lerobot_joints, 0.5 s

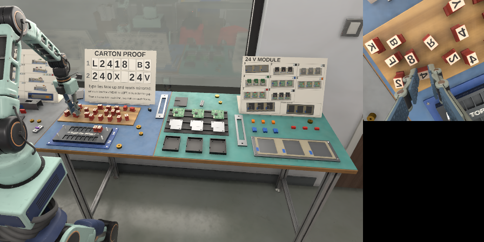R joints -12 42 -1 96 1 42 23, 550 100 35, 1 0 -100, -22 -98 0, 21. Torso joints 337. Base. Camera -456 -591 746, 80 10 -59, 11 -99 -2
{"j1.pos": -11.9, "j2.pos": 41.7, "j3.pos": -1.1, "j4.pos": 95.7, "j5.pos": 0.5, "j6.pos": 42.0, "j7.pos": 23.4, "grip.pos": 15, "t1.pos": 336.6, "forward.pos": 0.0, "left.pos": 0.0, "turn_left.pos": 0.0}

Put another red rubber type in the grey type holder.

{"j1.pos": -12.0, "j2.pos": 39.4, "j3.pos": -1.1, "j4.pos": 95.5, "j5.pos": 0.5, "j6.pos": 44.5, "j7.pos": 23.4, "grip.pos": 8, "t1.pos": 336.6, "forward.pos": 0.0, "left.pos": -0.1, "turn_left.pos": 0.0}
